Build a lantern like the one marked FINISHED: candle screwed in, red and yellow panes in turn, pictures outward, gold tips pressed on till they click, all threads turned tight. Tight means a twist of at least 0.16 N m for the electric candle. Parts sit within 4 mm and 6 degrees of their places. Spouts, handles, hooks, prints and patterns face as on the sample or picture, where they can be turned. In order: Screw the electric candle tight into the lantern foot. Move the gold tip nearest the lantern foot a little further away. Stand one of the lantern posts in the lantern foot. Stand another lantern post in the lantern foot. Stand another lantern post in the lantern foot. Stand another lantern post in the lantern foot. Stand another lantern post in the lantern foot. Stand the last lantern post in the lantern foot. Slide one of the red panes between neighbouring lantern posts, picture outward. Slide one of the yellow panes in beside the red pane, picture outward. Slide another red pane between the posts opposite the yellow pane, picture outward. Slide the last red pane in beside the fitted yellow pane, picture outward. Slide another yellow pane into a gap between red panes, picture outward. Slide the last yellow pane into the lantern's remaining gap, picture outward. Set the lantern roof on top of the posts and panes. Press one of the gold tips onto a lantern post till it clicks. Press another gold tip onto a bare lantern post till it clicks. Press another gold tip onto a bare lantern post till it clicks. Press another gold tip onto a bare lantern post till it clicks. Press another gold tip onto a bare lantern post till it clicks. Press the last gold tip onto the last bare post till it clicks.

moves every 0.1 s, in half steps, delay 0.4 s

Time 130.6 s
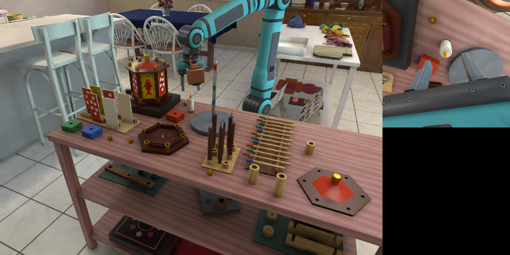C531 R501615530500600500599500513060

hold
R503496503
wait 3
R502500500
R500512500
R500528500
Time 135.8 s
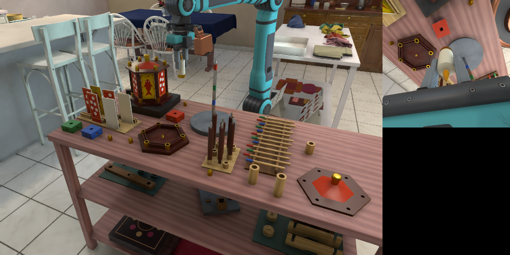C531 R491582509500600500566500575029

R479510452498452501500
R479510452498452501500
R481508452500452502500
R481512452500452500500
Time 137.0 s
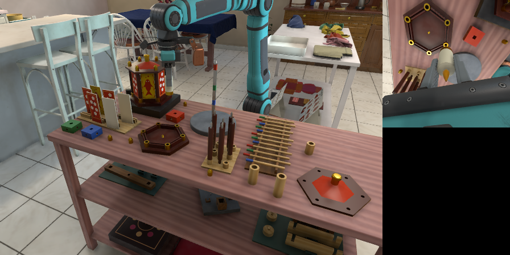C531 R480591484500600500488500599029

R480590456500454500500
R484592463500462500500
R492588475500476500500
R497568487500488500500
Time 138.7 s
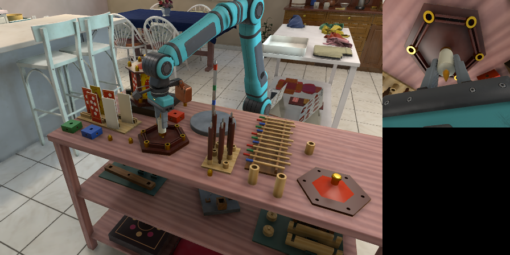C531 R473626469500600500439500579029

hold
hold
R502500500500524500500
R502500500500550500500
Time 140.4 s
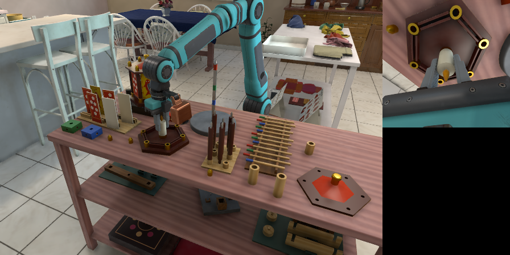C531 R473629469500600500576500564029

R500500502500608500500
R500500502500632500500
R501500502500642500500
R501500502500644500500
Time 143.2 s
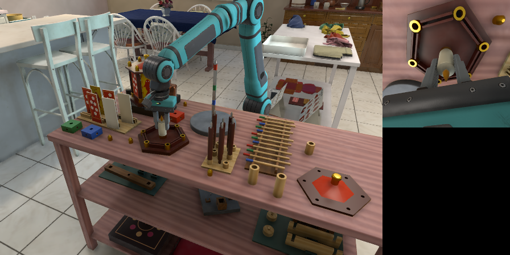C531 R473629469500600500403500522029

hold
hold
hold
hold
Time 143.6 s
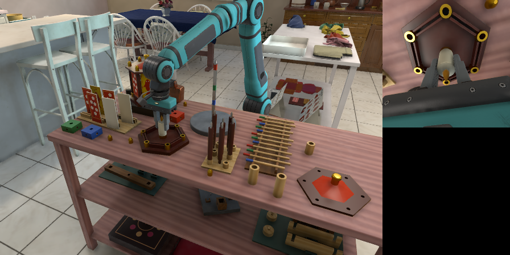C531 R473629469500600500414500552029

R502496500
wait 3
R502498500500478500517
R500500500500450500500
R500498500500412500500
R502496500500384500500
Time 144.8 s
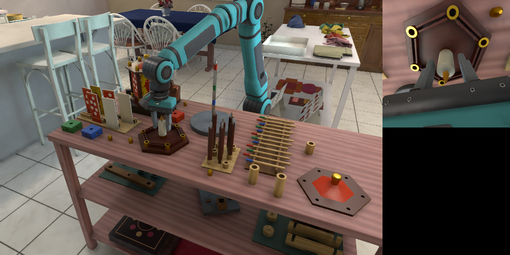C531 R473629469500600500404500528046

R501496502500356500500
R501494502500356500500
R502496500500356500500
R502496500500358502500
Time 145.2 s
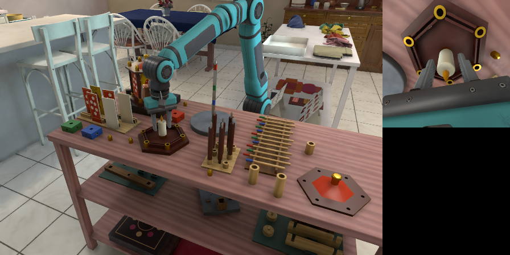C531 R473629469500600500408500460046

R504496501500358502500
R504496501500356500500
R504496501500356500500
R502498500500356500500
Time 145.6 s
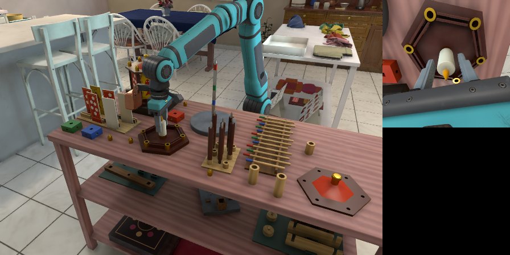C531 R473629469500600500477500403046

R502498500500356500500
R501496502500356500500
R502496500500356500500
R502496500500356500500
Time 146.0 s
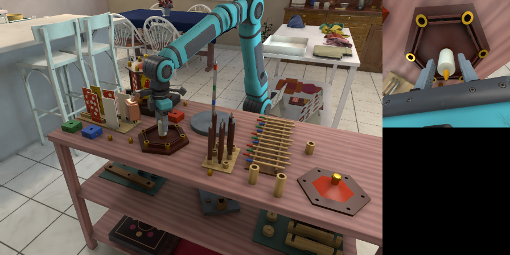C531 R473629469500600500556500417046

R502498500500356500500
R502498500500356500500
R501498502500356498500
R501496502500356498500
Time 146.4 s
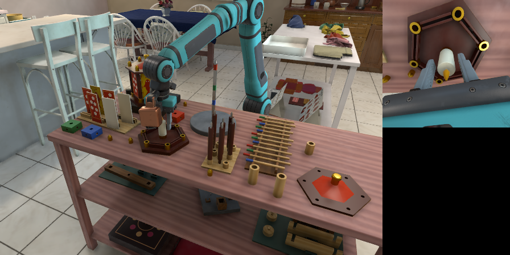C531 R473629469499600500599501484046

R502496500500356500500
R502496500500356500500
R502498500500358500500
R502498500502358500500
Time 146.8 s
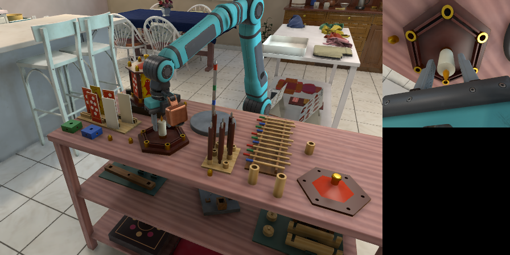C531 R473629469500600500579500562046

R502498500502356500500
R502496500500364500500
R502496500500402500500
R502496500500450500478
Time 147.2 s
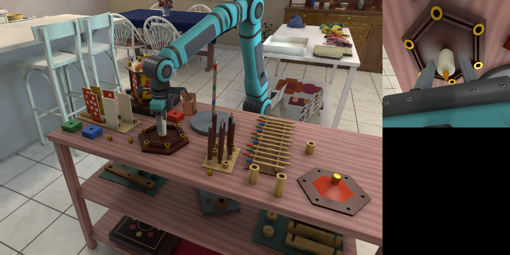C531 R473629469500600500508500600046

R502498500500504500500
R504498501500546500500
R501498502500586500500
R501498502500616500500
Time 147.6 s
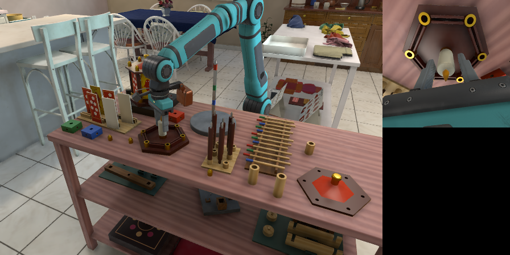C531 R473629469500600500442500582046

R501498502500634500500
R501498502500642500500
R502498500500644500500
R502498500500644500500
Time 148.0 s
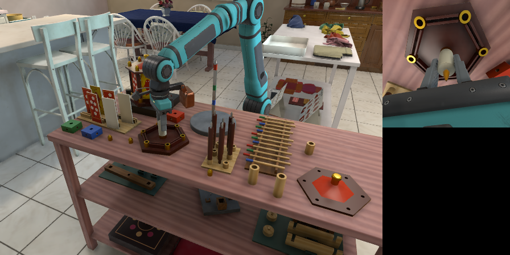C531 R473629469500600500466500594029

R502498500500644500500
R502498500500644500500
R502498500500644500500
R502498500500644500500
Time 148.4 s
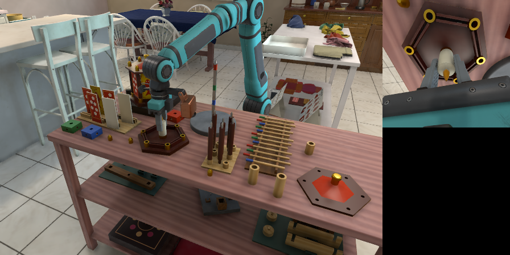C531 R473629469500600500544500590029

R502498500500644500500
R502498500500644500500
R502498500500644500500
R502498500500644500500
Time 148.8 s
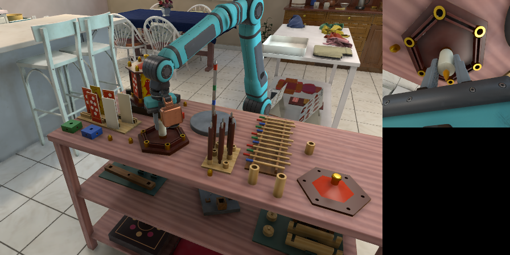C531 R473629469500600500596500529029

R502498500500644500500
R502498500500644500500
R502498500500644500500
R500498500500644500500
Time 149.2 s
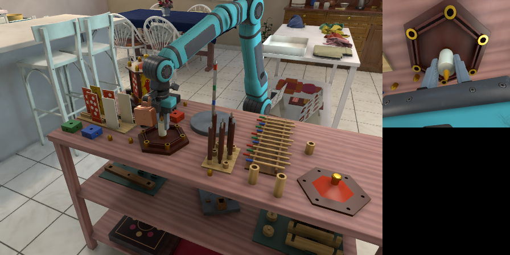C531 R473629469500600500586500450029

R500498500500644500500
R500498502500644502500
R500498502500644502500
R501498502500644500500
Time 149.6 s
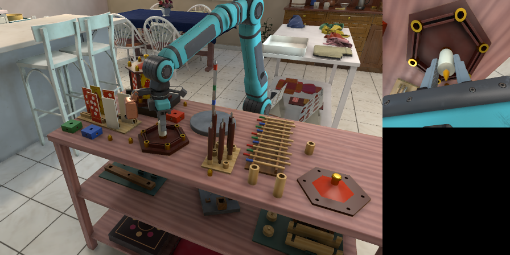C531 R473629469500600500522500402029

R501498502500644500500
R501498502500644500500
R501498502500644500500
R501498502500644500500
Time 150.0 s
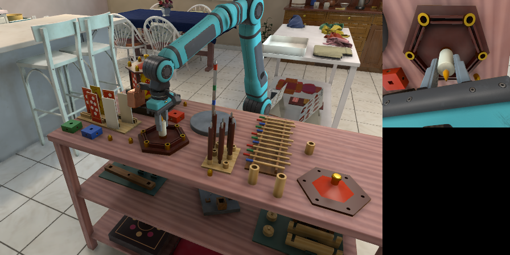C531 R473629469500600500443500418029

R501498502500644500500
R501498502500636500500
R501498502500598500500
R501498502500554500500
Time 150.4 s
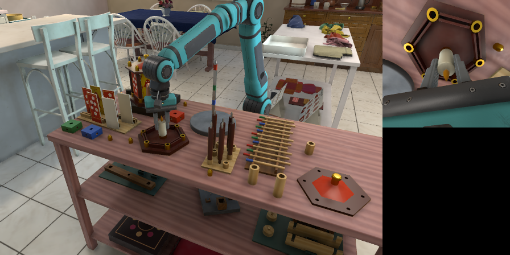C531 R473629469500600500401500486029

hold
hold
hold
hold
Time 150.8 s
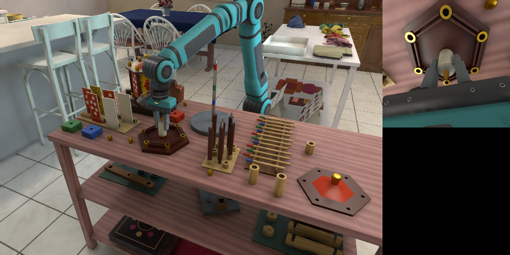C531 R473629469500600500415500553029

R501498502500476500517
R501498502500448500500
R501496502500410500500
R502496500500382502500
R502494500500366502500
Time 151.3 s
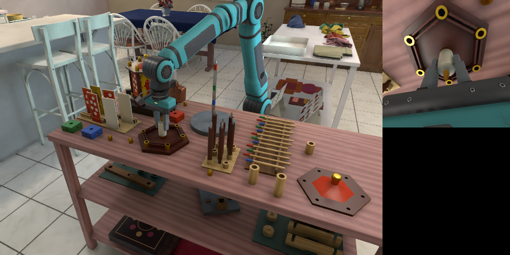C531 R473629469500600500418500557029

R504496501500358502500
R504496501502356500500
R504496501502356500500
R502496500500356500500
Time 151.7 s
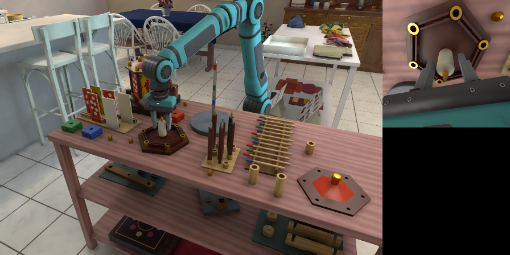C531 R473629469500600500402500519046

R502496500500356500500
R502498500500356500500
R502498500500356502500
R502498500498356501500
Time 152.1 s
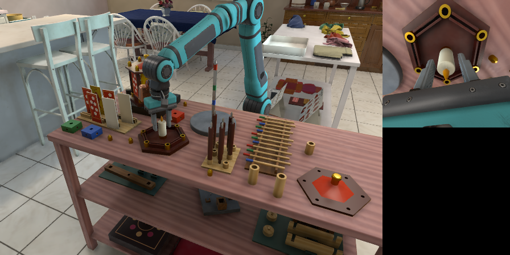C531 R473629469500600500419500442046

R501496502498356500500
R501496502500356500500
R502496500500356500500
R502498500500356500500
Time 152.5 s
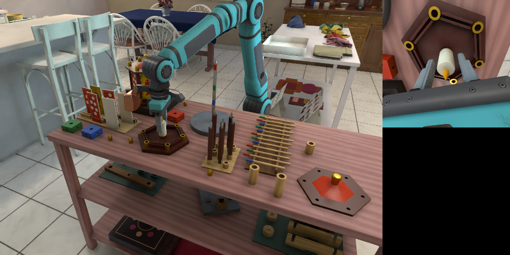C531 R473629469500600501487501401046

R502498500500356500500
R501498502500356500500
R502496500500356500500
R504496501500356500500
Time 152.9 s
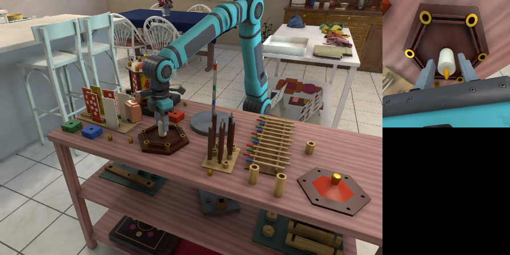C531 R473629469500600500564500423046

R502496500500356500500
R502496500500356500500
R502496500500356500500
R502496500500356500500
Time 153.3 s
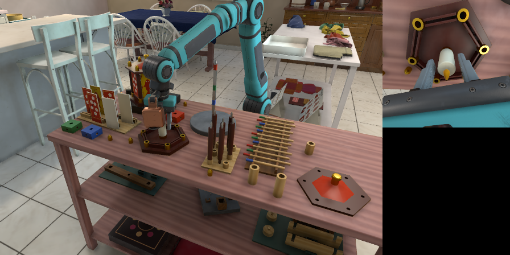C531 R473629469500600500600500495046

R503498503500356500500
R501498502502356500500
R502498500502356500500
R502496500502356500500
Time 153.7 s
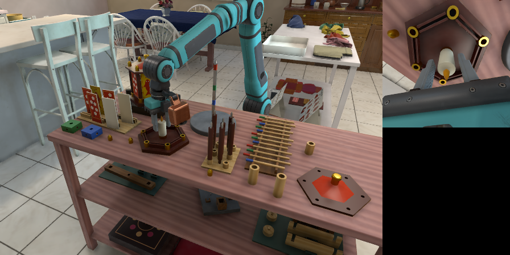C531 R473629469499600500572501570046

R502496500502364500500
R502496500500402500500
R502498500500450500477
R502498500500504500500
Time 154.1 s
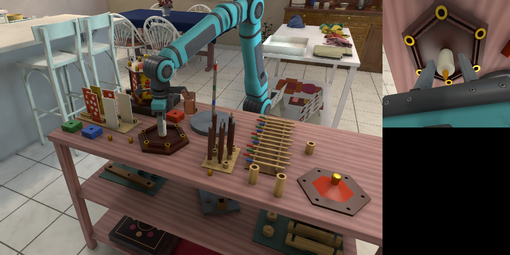C531 R473629469499600500497500600046

R502498500500546500500
R501498502500586500500
R501498502500616500500
R501498502500634500500
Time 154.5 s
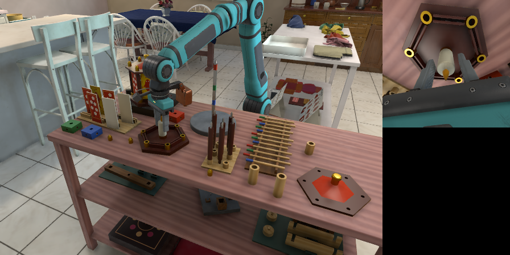C531 R473629469500600499440500580041

R502498500500638500500
R502500500500614500500
R502500500500584500500
R502500500500560500500
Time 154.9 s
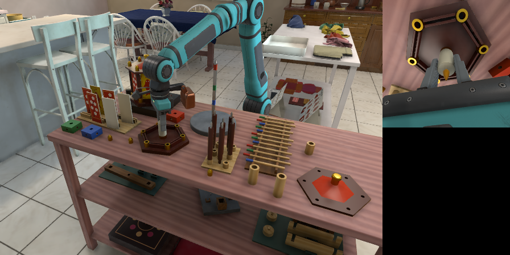C531 R473629469500600500465500594029

R502500500500550500500
R502500500500548500500
R502500500500552500500
R502502500500578500500
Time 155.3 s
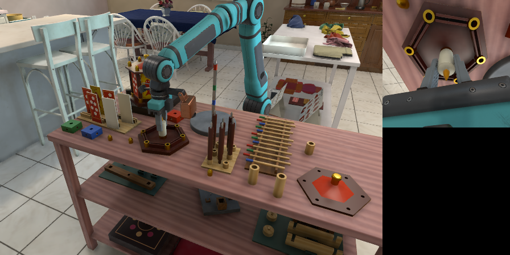C531 R473629469500600500540500592029

R502502500500608500500
R502502500500632500500
R502504500498640500500
R502504500498642500500
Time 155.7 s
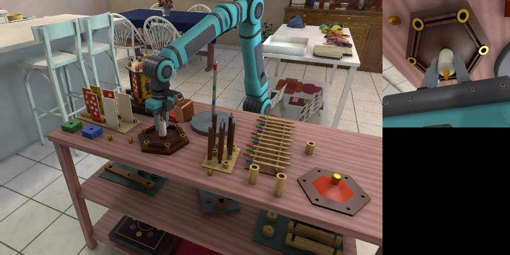C531 R473629469500600500565500576029

R502504500498644500500
R502506500500644500500
R502506500500644502500
R502508500500644502500
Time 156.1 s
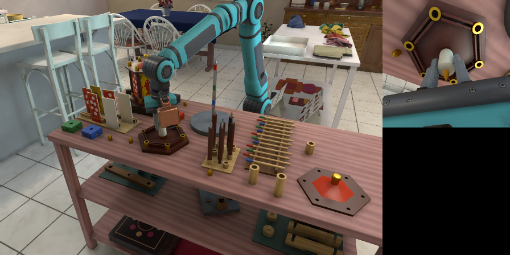C531 R473629469500600500596500530029

R502508500500644502500
R500508500500644502500
R500508500500640502500
R502498500500486500500
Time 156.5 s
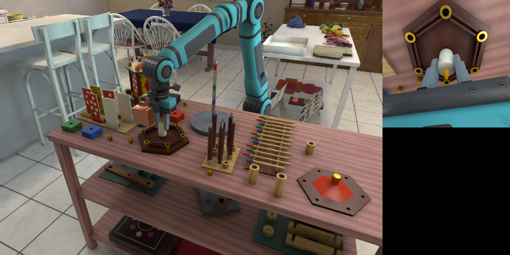C531 R473629469500600500581500442029

R502496500500440500504
hold
hold
hold
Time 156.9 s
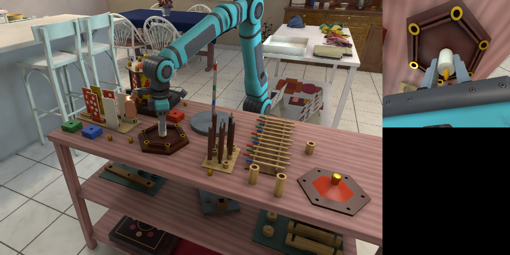C531 R473629469500600500514500401030

R503500503500508500500
R503506503500522500500
R503506503500534500500
R503506503500540498500
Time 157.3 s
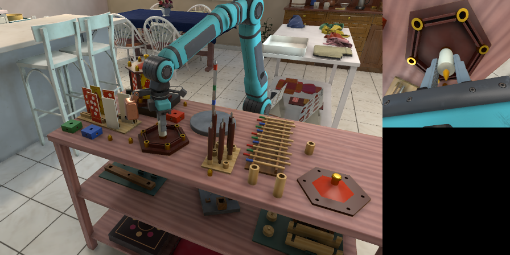C531 R473629469500600500538500407029

R504506501500542498500
R504506501502542499500
R504506501502536500500
R504506501500530500500
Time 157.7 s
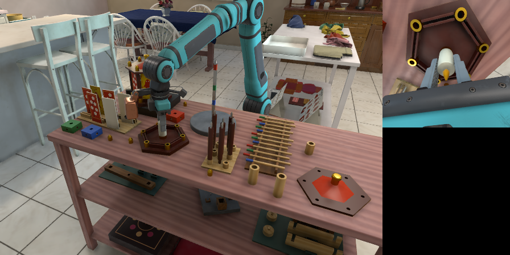C531 R473629469500600500532500405029

R503506503500520500500
hold
hold
hold
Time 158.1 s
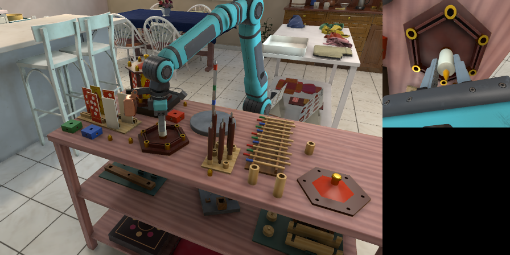C531 R473629469500600500508500400030

R503506503500510500500
R504506501500516500500
R504506501500522500500
R501506502502520500500
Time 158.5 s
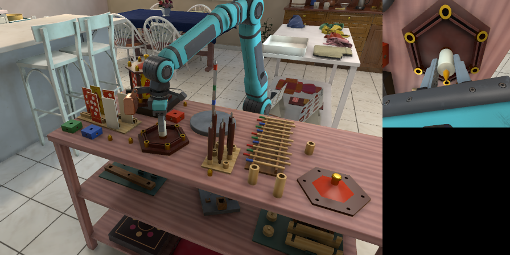C531 R473629469500600500500500400029

hold
R501504502500508498500
hold
hold
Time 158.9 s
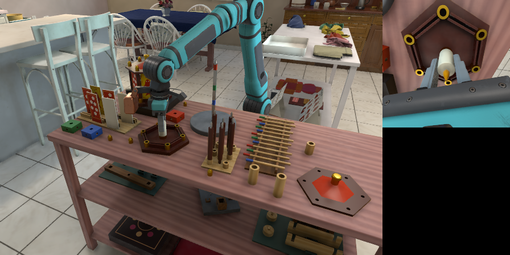C531 R473629469500600500494499400030

hold
R501504502500510500492
R501504502500518500500
R501504502500524500500
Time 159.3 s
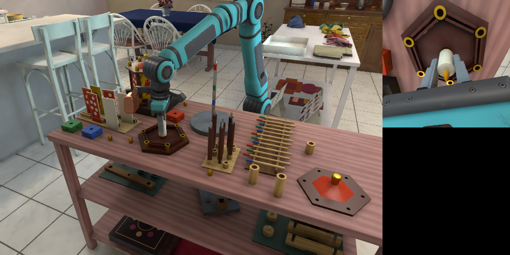C531 R473629469500600500489500401030

R501504502500524500500
hold
hold
hold
hold
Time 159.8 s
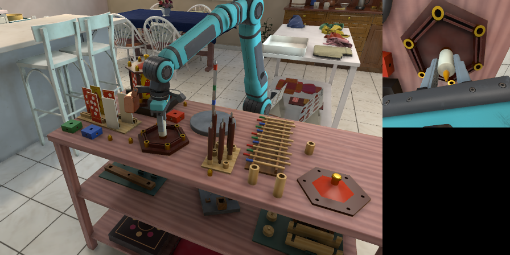C531 R473629469500600500483500402030

R501500502
R501496502500504500517
hold
hold
R504494501
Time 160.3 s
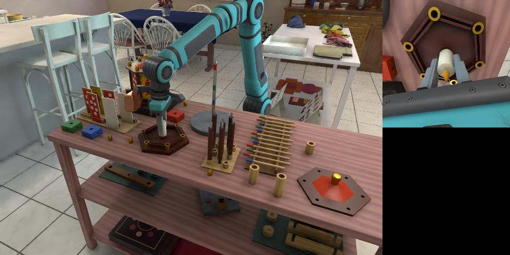C531 R473629469500600500477500403029

R504492501
R502478500
R502458500
R502428500
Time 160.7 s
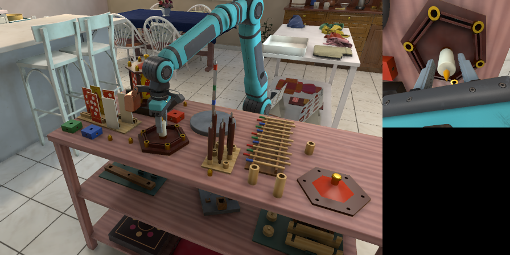C531 R473629469500600500475500403046

R502406500
R498398500500498500500
R490406500500494500490
R470436497500486500500
